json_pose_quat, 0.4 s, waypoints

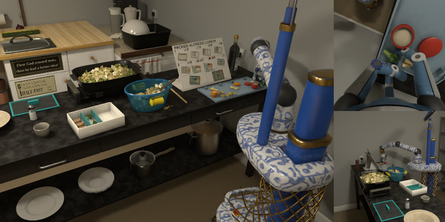R 581 -208 861, -18 -2 -98, 97 14 -18, 35, tips 0 29 102, 21 11 148, -22 11 149. Base. Camera -1052 870 1690, 84 -22 -50, -24 -97 2
{"arm": {"position": [0.581, -0.208, 0.861], "rotation": [0.061, -0.653, -0.752, 0.066], "gripper": 0.035, "thumb": [0.000, 0.029, 0.102], "index": [0.021, 0.011, 0.148], "middle": [-0.022, 0.011, 0.149]}, "base": [0.000, 0.000, 0.000]}

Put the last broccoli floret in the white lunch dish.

{"arm": {"position": [0.572, -0.158, 0.969], "rotation": [0.076, -0.809, -0.581, 0.055], "gripper": 0.020, "index": [0.016, 0.010, 0.147], "middle": [-0.017, 0.010, 0.147]}}
